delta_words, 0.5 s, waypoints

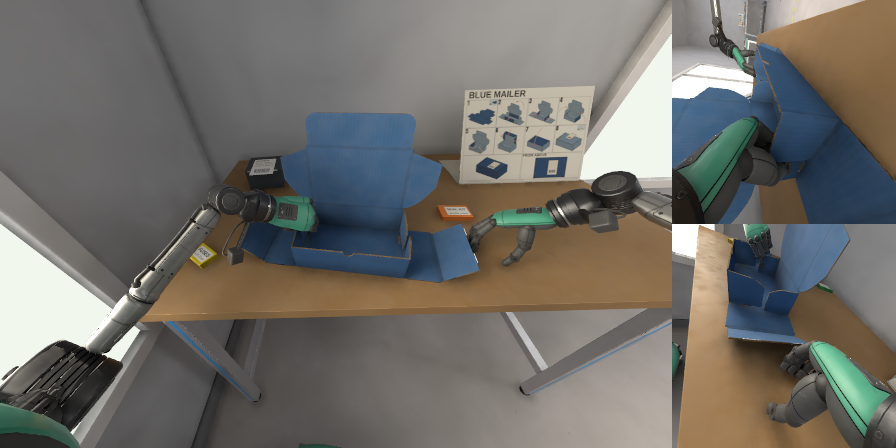R 352 402 356, -17 98 -12, -76 -5 64, 52, tips 16 13 124, 21 79 125, 4 80 125, -13 81 122, -27 82 109. L -82 380 432, 11 78 62, -99 3 14, 0, tips 12 -41 124, 18 -54 125, 6 -45 63, -10 -43 56, -22 -42 50. Base. Camera 419, -2 65 76, 100 3 0

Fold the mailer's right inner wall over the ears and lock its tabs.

R left 63 up 13 away 13 tipaway 12 cw 1 tipleft 6 close 12t499504500i500497500m500496500r500496500l500496500 L down 12 away 2 tipnear 1 tipleft 1t506484494i501516493m500500500r500500500l501500500 B500500500
